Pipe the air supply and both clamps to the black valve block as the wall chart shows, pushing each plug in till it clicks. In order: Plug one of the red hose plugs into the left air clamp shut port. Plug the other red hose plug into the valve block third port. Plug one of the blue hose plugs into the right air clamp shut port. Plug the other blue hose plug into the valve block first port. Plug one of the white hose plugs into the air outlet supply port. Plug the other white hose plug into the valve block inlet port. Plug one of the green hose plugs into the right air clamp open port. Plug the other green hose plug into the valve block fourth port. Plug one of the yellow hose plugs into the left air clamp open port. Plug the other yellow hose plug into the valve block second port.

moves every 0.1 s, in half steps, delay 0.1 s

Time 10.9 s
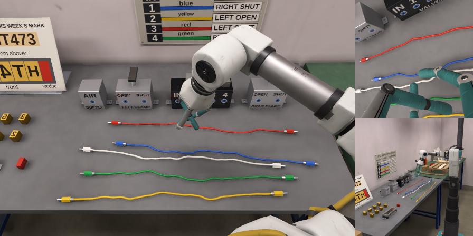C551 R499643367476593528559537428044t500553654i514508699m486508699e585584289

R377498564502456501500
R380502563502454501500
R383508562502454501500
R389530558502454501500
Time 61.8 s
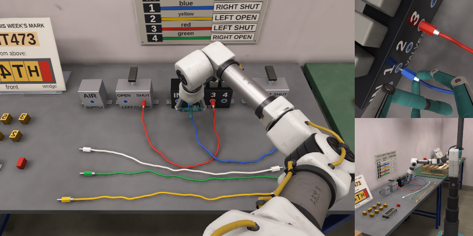C551 R509673403502592538496538408038t500553654i508508702m492509700e563606306

R498490532
R498488532
R497488534i484490494
R497488534i484486494m514485494
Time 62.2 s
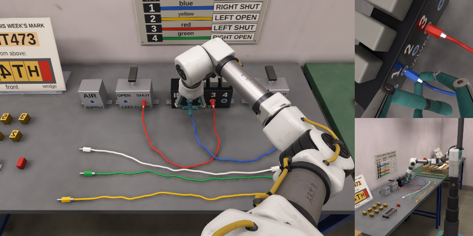C551 R509672406502593537496537407045t500553654i509514703m492515701e561605308

R499490535i484486494m514485494
R499490530m514485494
R501492522
R500498504
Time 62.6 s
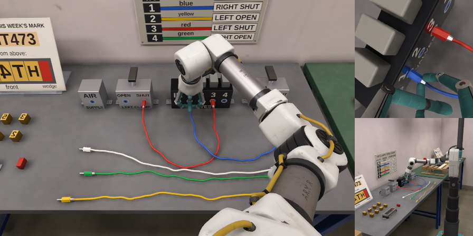C551 R509672409502593536496537407051t500553654i509520704m492519701e559605310

R500506487
R500510476
R501510470
R499508473
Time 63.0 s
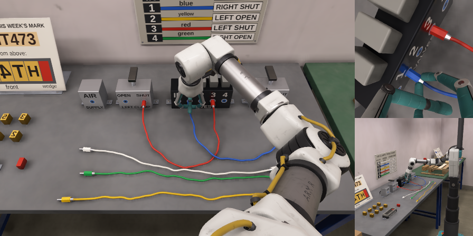C551 R509672407501593537496537407043t500553654i509514703m492513700e561605308

R498504477i485493495
R500502482i485498495m515499495
Ri486502496m515502496
Rm515504496
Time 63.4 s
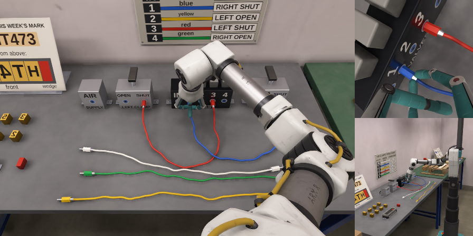C551 R509674405501592539496539408034t500553654i508504702m492503699e563606306

Ri485503496
Ri484502496
hold
Ri507504500m490506500
Ri511507499m489506499
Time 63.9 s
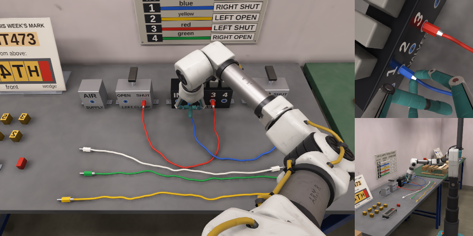C551 R509674405501592539496539408034t500553654i508504703m492503699e563606306

Ri511506499m489506499
Ri505502499m496502500
Ri498498499m503499501
Ri496498499m505498501
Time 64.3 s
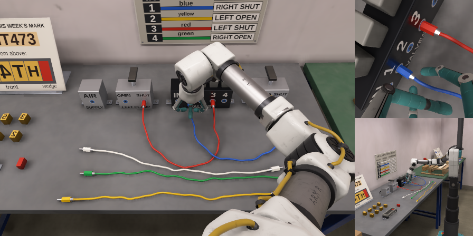C551 R509674404502592539496539408050t500553654i517510701m481510699e563606305

Ri496498499
Ri498499499m503499500
hold
hold
R497478496500496500500
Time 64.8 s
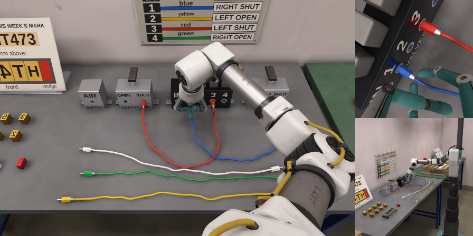C551 R509674404501592539496539408043t500553654i513507700m487507699e563606305

R498458495500490500500
R498442490500476500500
R495440482500464500500
R488446474500454500500
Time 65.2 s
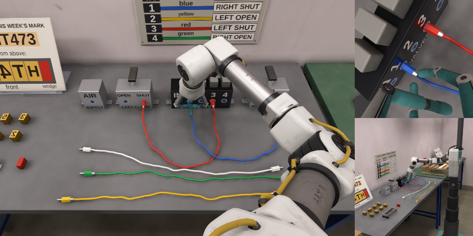C551 R509668403499592538503539408043t500553654i513507700m487507699e565604305

R478454467500450500500
R462468463500448500500
R447480458500448500500
R427490453500448500500
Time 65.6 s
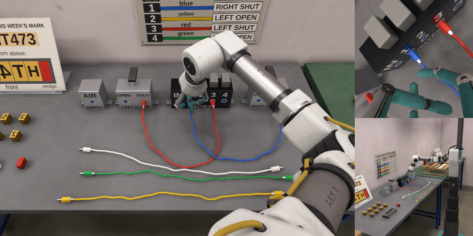C551 R504662398488592537528539412043t500553654i513507700m487507699e569600303

R409494449502448501500
R391496445502448501500
R380498444500450500500
R374498443500452500500
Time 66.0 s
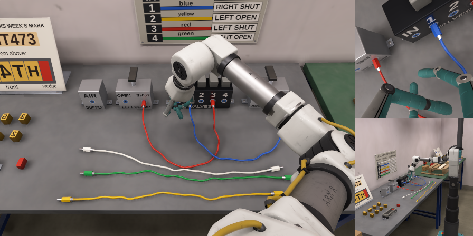C551 R489661390478592533551539424043t500553654i513507700m487507699e568601304

R369496445500454500500
R367498445500454500500
R366496446499454502500
R366502446499454502500
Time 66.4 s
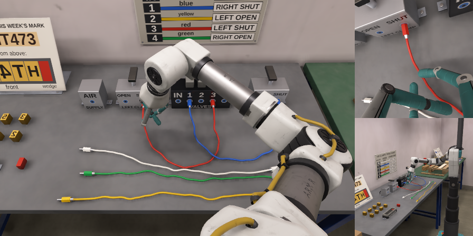C551 R468661381471592526569539439043t500553654i513507700m487507699e561605309

R370510448500452500500
R373522450502450501500
R379534452502450501500
R392544456499450502500
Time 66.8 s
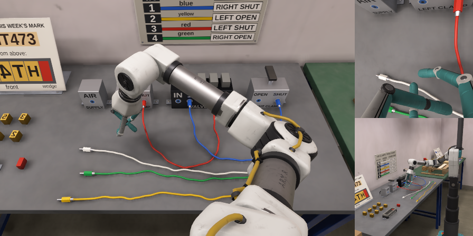C551 R450663374466592518581539457043t500553654i513507700m487507699e550609315

R408546461499450502500
R429540471500454500500
R448530478502462501500
R464518483502472501500
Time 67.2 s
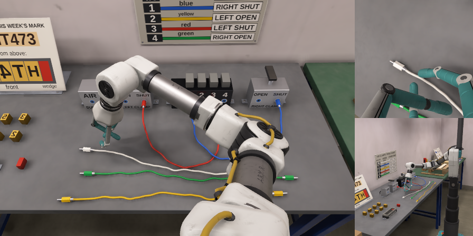C551 R433671367461592507590539483043t500553654i513507700m487507699e539613319

R476510489502482501500
hold
R492500494
R497498496500498500500
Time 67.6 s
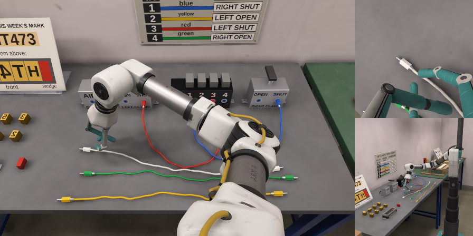C551 R429673365460592504591540493043t500553654i513507700m487507699e535613320

hold
hold
hold
R486518496500504500500
R474538494500506500500
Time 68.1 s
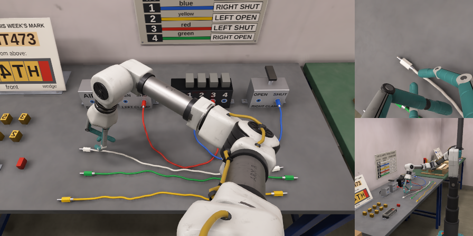C551 R429673365460592503591540493043t500553654i513507700m487507699e535613320

R467554496500506500500
R468552498
R471542500
R476528500
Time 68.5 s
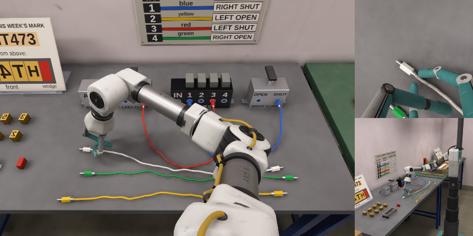C551 R424681365460592504591540491043t500553654i513507700m487507699e531616319

R481516498
R487508499
hold
Ri501501500
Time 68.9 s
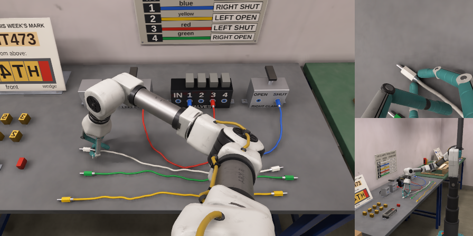C551 R422683365460592504591540491042t500553654i513507699m487507699e528618319

Ri502502500m499501501
Rm499502501
Ri503503501m498503501
Rm497503502
R499502497i484491496m516491496
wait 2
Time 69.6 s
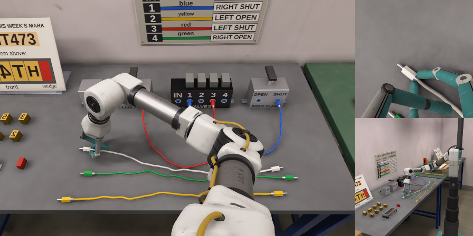C551 R421684365460592504591540491035t500553654i509504699m491504699e528618319

Ri489499498m512499497
Ri489501498m512501497
hold
Ri488499496
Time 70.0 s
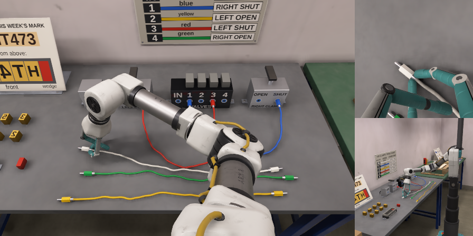C551 R421684365460592504591540491034t500553654i509502699m492502700e528618319

Rm512499496
hold
hold
R496478498500502500500
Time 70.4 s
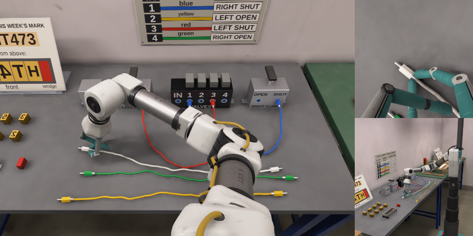C551 R421684365460592504591540491034t500553654i509502699m492502700e528618319

R496456500500508500500
R489434504500520500500
R485426508500532500500
R478430514500542500500
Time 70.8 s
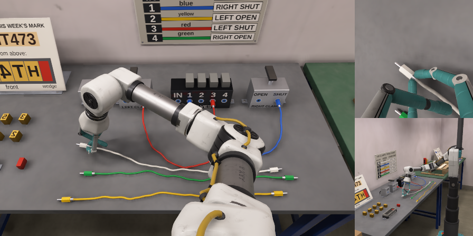C551 R421677366460592507590540485034t500553654i509502699m492502700e528617320

R473440520500546500500
R467456524500548500500
R463472527500548500500
R460484528500548500500
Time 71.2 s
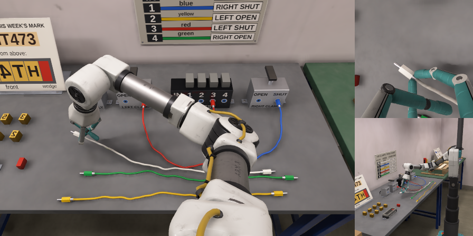C551 R417669370463592516584540463034t500553654i509502699m492502700e525614323

R460490530501548498500
R461494531501548498500e442506506
R462498533501548498500
R464498534500548500500
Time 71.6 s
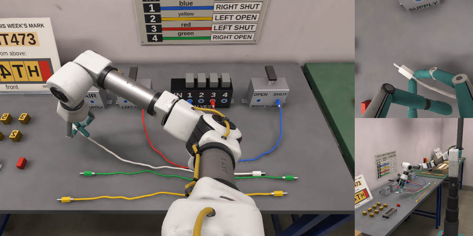C551 R411667376469592525571540442034t500553654i509502699m492502700e517614325

R468498536502548501500
R476496537502548501500
R484498539503548499500
R497502540501550498500
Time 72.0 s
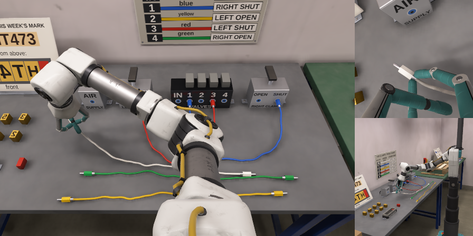C551 R407667383477592532553540425034t500553654i509502699m492502700e507614326

R505506542501550498500
R516514541500548500500e477490507
R524520542502548501500e485482513
R528526540502548501500e490474517
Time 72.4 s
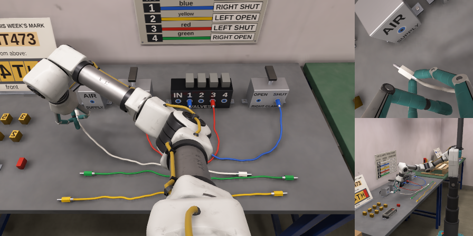C551 R409669390487592537531539414034t500553654i509502699m492502700e501613327

R527528537503548499500e487470518
R521522530500542500500e484468519
R516516523500536500500e483468517
R509508518500526500500e485476513
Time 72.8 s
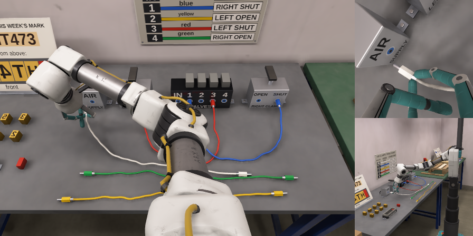C551 R414674396496592540509540409034t500553654i509502699m492502700e499609330

R506506511500518500500e488486507
R502502505500510500500
hold
hold
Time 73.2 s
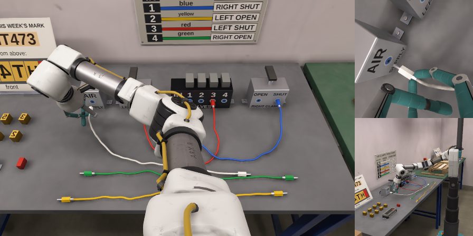C551 R415675398500592540499540408034t500553654i509502699m492502700e497606331

hold
R497498507
R497498516
R497498521
R498498519
